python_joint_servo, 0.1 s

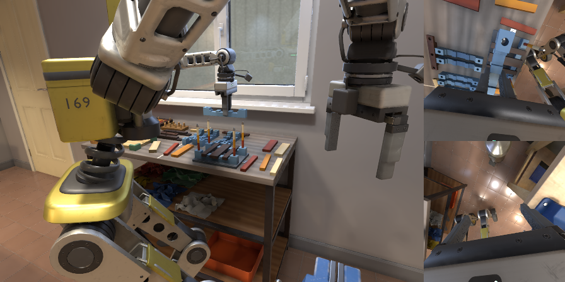R joints -33 131 29 112 -62 68 -141, 398 -284 231, 0 0 -100, 0 -100 0, 110. L joints 88 80 -84 123 -88 93 5, 345 328 184, 0 -1 -100, -62 -78 0, 21. Torso joints 304. Base. Camera 86 -614 402, 19 93 -33, 98 -21 -4
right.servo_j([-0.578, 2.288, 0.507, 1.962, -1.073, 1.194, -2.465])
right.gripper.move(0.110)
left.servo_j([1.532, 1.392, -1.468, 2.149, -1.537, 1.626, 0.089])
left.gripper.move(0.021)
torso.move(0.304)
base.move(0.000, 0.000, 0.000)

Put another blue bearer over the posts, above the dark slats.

left.servo_j([1.520, 1.387, -1.475, 2.151, -1.551, 1.613, 0.081])
left.gripper.move(0.000)
